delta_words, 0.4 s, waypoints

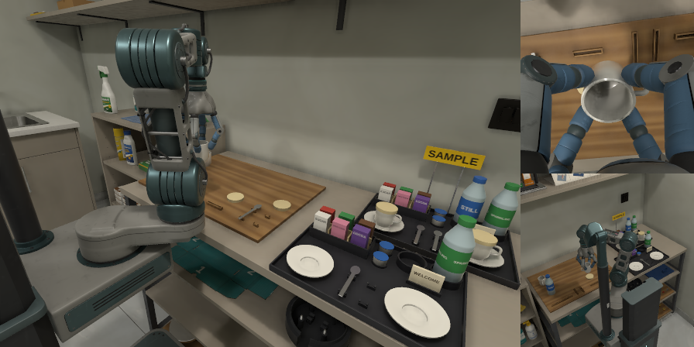R -179 240 788, 0 100 0, -1 0 100, 46, tips 0 -31 157, 33 0 157, 0 34 157, -33 0 157. Base. Camera 1319, 1 39 92, 100 -3 0

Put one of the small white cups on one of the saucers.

R right 33 up 8 near 59 cw 26 close 14t500513495i482500493m500481492r518500492 B500500500
